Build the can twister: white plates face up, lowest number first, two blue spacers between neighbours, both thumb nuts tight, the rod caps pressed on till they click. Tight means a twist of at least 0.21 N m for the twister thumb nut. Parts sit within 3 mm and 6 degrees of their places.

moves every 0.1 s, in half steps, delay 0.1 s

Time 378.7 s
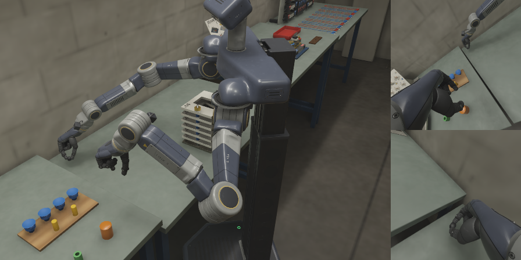C533 R360732557498597474400500505003t515534624i516560625m506545562r490543556l478542551e448661617 L439675464502600503586500449017t515475624i515431626m506456574r490460566l479461560e516667420

R572430569e543464597 L513496620507484496500
R578428575e557458599 L513496620509484495500
R583428576e566456594 L511498621509484497500
R582426574e571454584 L511498619510484499500
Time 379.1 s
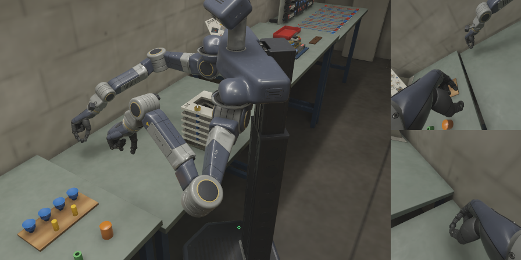C533 R373717570498597474400499505003t515534624i516560625m506545562r490543556l478542551e458652639 L441674490504600509592500460017t515475624i515431626m506456574r490460566l479461560e502663422

R580426574e579454577 L513498618510484499500
R580426574 L513496618509484497500
R580424574 L512496616509484497500
R580424574e598458551 L511498608510484499500e416470581
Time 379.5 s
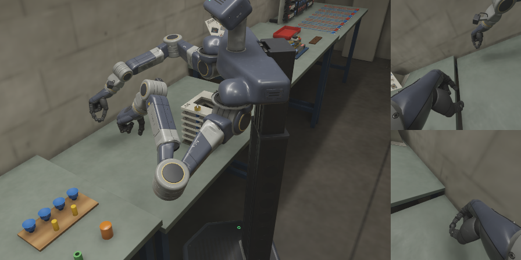C533 R391701586498597474400499505003t515534624i516560625m506545562r490543556l478542551e476642657 L443674516505599516596500471017t515475624i515431626m506456574r490460566l479461560e481656433

R580424574e605460543 L511498595510486499500e433474577
R577428567e601470531 L511498576508488499500
R569434559e594476521 L508498556506492498500
R557446548 L505498534504496499500
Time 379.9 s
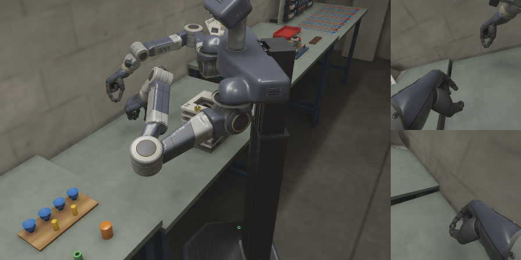C533 R410684605498597474400500506003t515534624i516560625m506545562r490543556l478542551e499634666 L446673542504597524598500483017t515475624i515431626m506456574r490460566l479461560e465651451

R542458536 L503498514
R527472523
hold
hold
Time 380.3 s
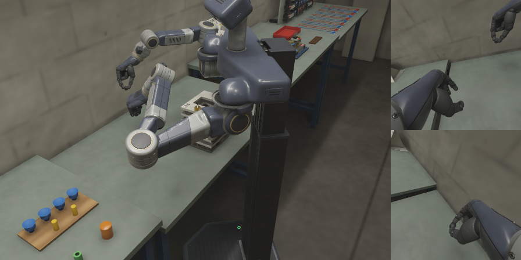C533 R420675614498597474400500505003t515534624i516560625m506545562r490543556l478542551e513632668 L446673547504597525599500485017t515475624i515431626m506456574r490460566l479461560e462650456

R501498497 L501500497
hold
hold
hold
R503498497 L504498494
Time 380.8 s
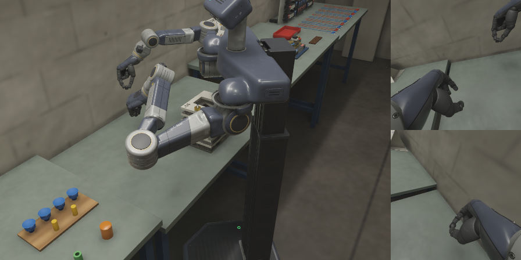C533 R420674614499597474400500505003t515534624i516560625m506545562r490543556l478542551e513632668 L446673547504597526599500484017t515475624i515431626m506456574r490460566l479461560e462650455

hold
hold
Rt502509498
R501498497
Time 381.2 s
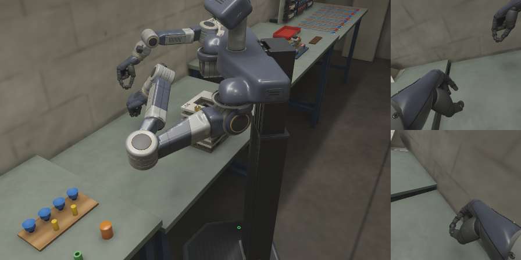C533 R420674614499597474400500505003t515534624i516560625m506545562r490543556l478542551e513632668 L446673546504597526599500484017t515475624i515431626m506456574r490460566l479461560e462650455

hold
B496497495
B489491486
B481485476
